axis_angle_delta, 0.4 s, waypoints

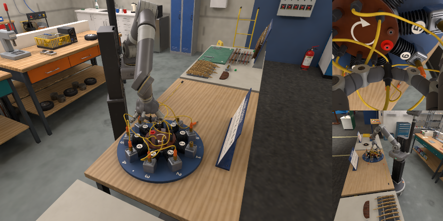R 120 -515 1012, 11 31 -94, -90 44 4, 8, tips 0 -17 157, 30 103 173, 0 14 160, -30 95 176. Base. Camera 65 -1372 1644, 13 82 -56, 99 -16 0

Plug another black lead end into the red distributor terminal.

position: 0.8 1.8 -6.0; rotation: 0.87 -0.49 0.01 4.8; gripper: 0.0; thumb: 0.0 2.3 -1.6; index: 0.0 0.6 -0.4; middle: 0.0 -3.8 -3.2; ring: 0.0 0.1 0.0
base: 0.0 0.0 -0.1
